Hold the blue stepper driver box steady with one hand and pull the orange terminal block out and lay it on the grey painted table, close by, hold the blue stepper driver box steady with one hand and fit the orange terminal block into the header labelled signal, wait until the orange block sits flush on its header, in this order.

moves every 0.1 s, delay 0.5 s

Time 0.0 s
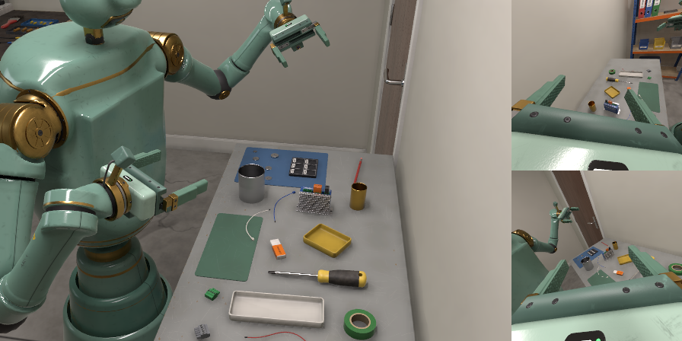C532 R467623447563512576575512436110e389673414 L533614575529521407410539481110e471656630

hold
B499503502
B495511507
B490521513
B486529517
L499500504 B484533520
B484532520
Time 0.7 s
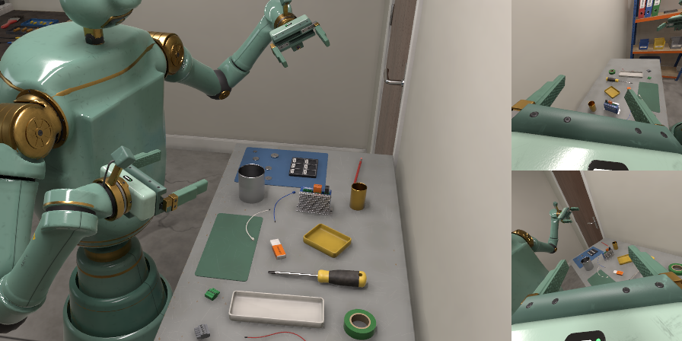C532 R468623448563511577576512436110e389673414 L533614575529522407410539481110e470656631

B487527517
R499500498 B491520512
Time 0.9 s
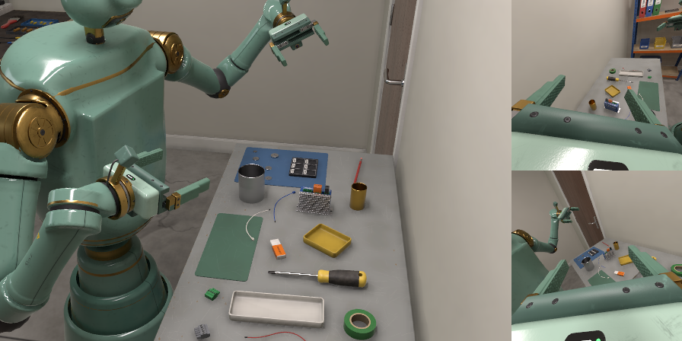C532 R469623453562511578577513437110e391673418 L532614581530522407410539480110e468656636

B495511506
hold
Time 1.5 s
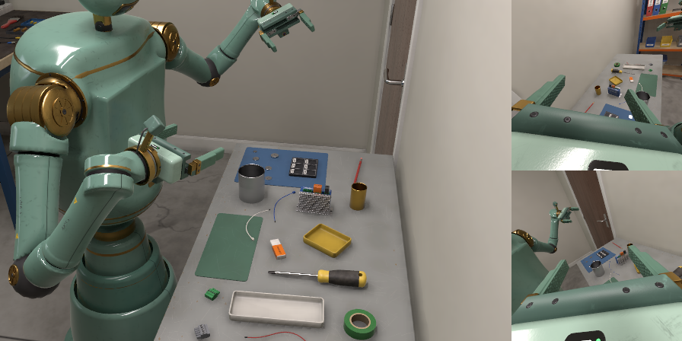C532 R472623476557512581581512442110e397673435 L527614608536521409412539474110e460656658

Re487490488
Re473478476
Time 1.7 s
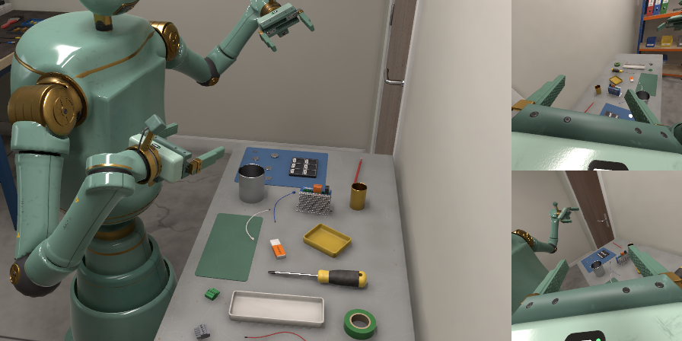C532 R472623475557512582581512442110e397673435 L527614607536522409412539474110e460657658

Re467469471
Re469464472
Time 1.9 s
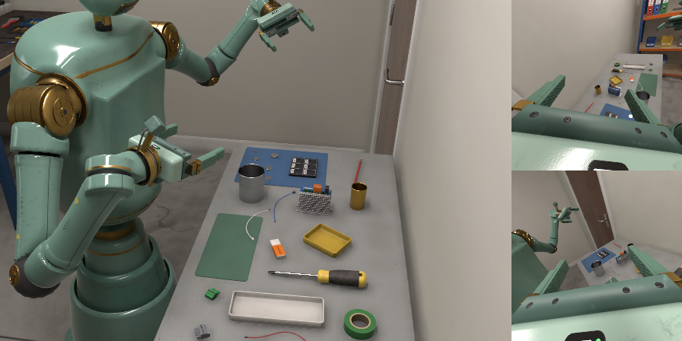C532 R472623475557512582581512442110e397673435 L527614608536521409412539474110e460657658

R500499500e471461474
Re474458476
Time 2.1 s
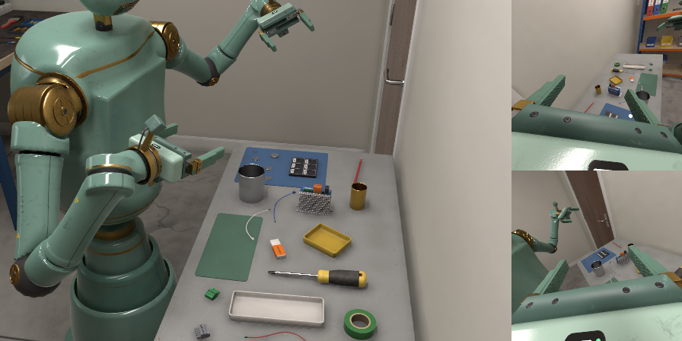C532 R472623475557512582581512442110e395672434 L527614608536521409412539474110e460657658

Re478457479
Re481456482
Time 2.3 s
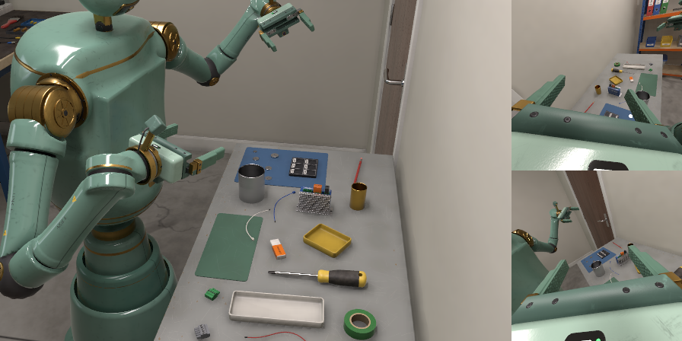C532 R472623475557512582581512442110e388665427 L527614608536521409412539474110e460657658

Re485457486
Re489460489
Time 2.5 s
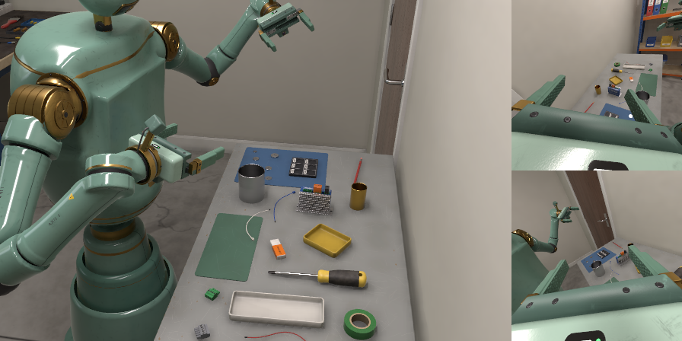C532 R472623475556512582581513442110e382657421 L527614608536521409412539474110e460657658

R501500500500500499460e493464491 L500500500500500500490
R508502503500500499460e503474491 L501504496500501501500
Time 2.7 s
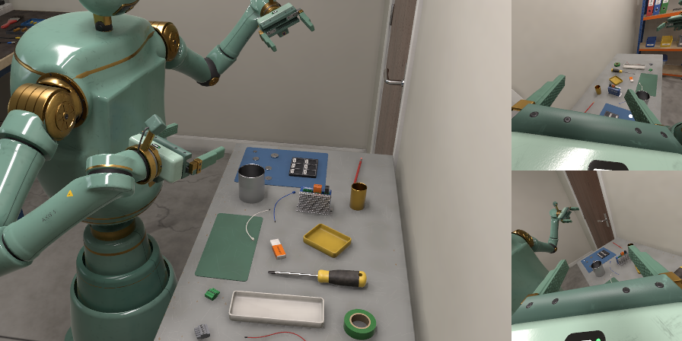C532 R472623475556512582581513442110e377648417 L527614608536521409412539474110e460657658

R515505505501500499460e514484492 L503509491501502502500
R521510505502501499460e519499494 L505513486501503503500
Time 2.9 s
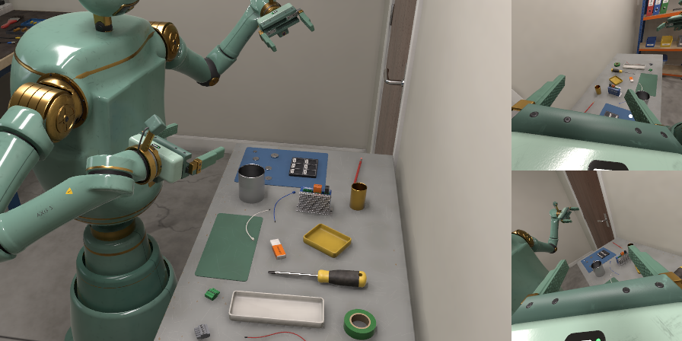C532 R472623475556512582581513442110e374639414 L527614608536521409412539474110e460656658

R524514505503502499462e523515498 L505515484501504503500
R528521508505503500500 L505519482502505503500
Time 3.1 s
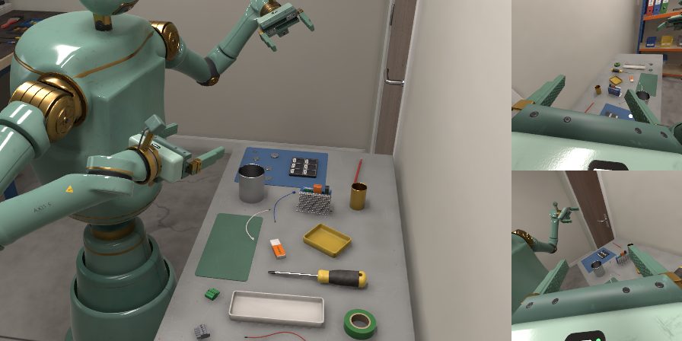C532 R472623475556511582581512442093e373631412 L527614607536521409412539474100e460656658

R532532511508506502500 L506525477502506504500
R536541514509510503500 L508532471502506506500
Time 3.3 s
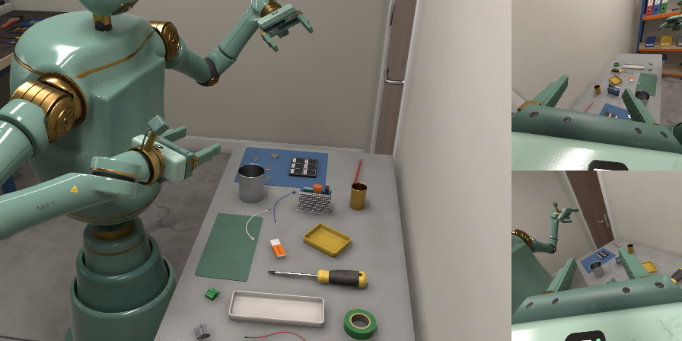C532 R476624477556510582581513443054e375627410 L528616605534523409411538476100e460657657

R536545516510515503500 L508537467502507507500
R532542517509517504500 L507535469502507506500
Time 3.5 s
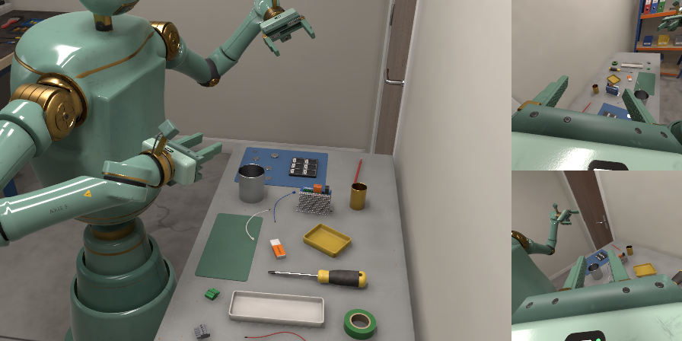C532 R481628478558508581580514442031e380630409 L529620601531524408409536479100e461657657

R524529516506514505500 L505527477501505504500e509506489
R518516516503511504500 L504519483501504503500
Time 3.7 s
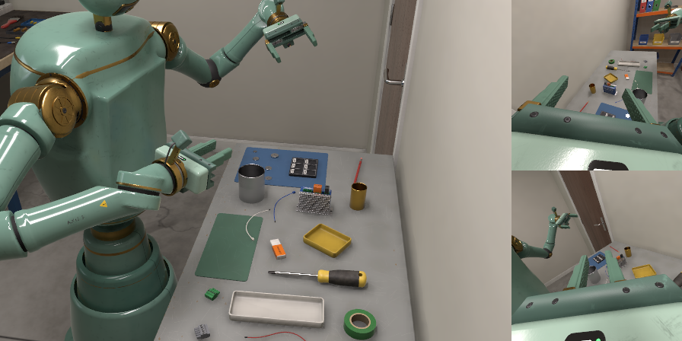C532 R488635480562504579577519439031e386638411 L530626596525527407407533484100e462657656

R516511514501510504500e534469487 L503517485501503503500
R515512512501509505500e534474492 L504516485501503503500
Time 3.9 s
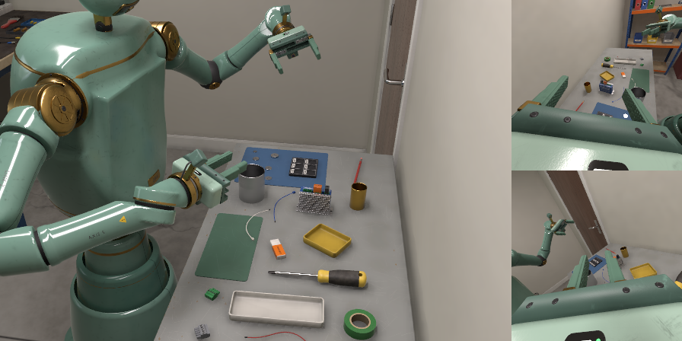C532 R496645484570500571569525432031e390647414 L532634589519529406405528490100e464658654

R519514515500510508500 L504518483501503503500
R524515523498511511500 L504521480502504504500
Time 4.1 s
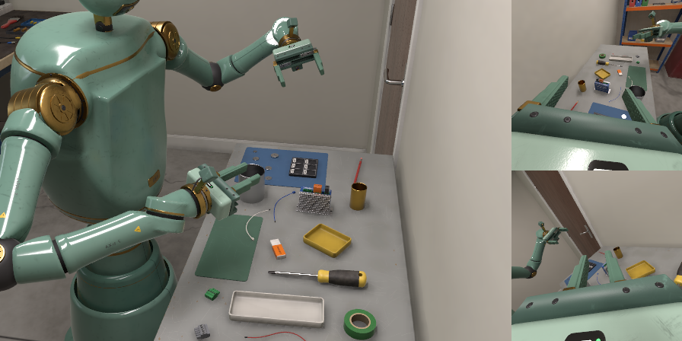C532 R500649486575500566563529428031e395649415 L533638585515530406404527493100e465660652

R528517528495512515500 L506524478502505504500
R529518533492512520500 L507526476502506504500
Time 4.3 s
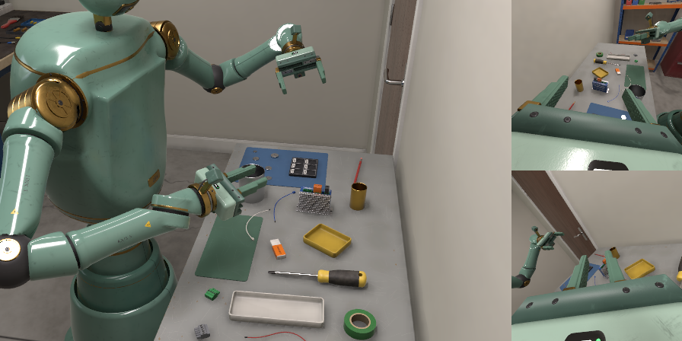C532 R504652490581502559555532423031e402644413 L534642581512531406403524496100e467660651

R529517535490512523500 L506528475502506505500
R528514534489512524500 L506528475502505505500
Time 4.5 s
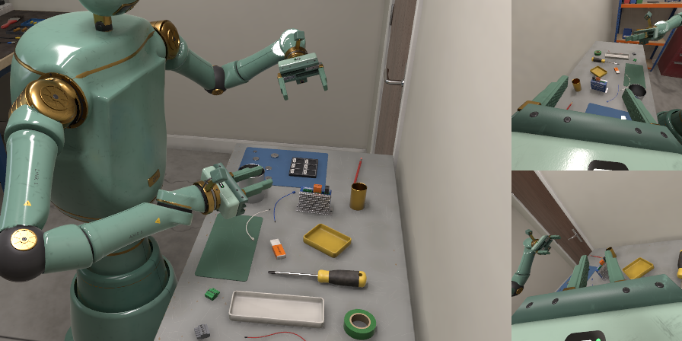C532 R508655493585506553548535420031e410640412 L535646577508532406402522499100e468661649

R527511532489512525500 L506528475502505505500e514506479
R525508529490512525500 L506527476502505505500e514506477
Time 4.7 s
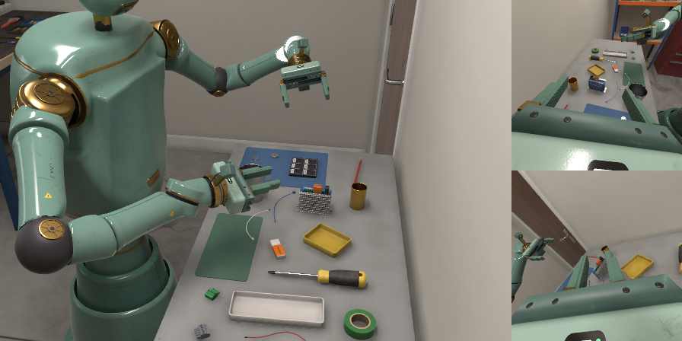C532 R513658498587514547539537416031e422636415 L536650573504534406402519502100e471661647

R522506526491512525500 L505527476502505505500
R520506525492512525500 L504527475502505504500
